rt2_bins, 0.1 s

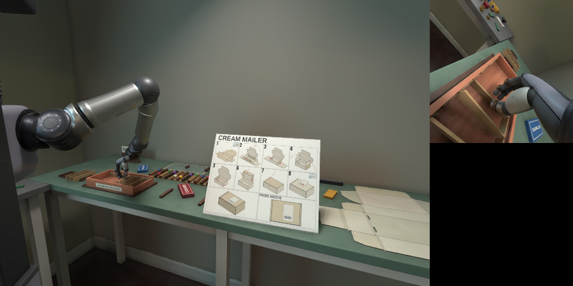R 412 -229 47, 5 4 -100, 50 86 6, 9, tips 13 28 105, 20 50 105, 6 50 105, -8 33 55. Base. Camera -627 -513 411, 97 -14 -20, -14 -99 1

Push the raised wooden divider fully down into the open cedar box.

0 118 126 130 126 131 128 218 128 128 128 128 128 128 128 128 128 128 128 128 128 128 128
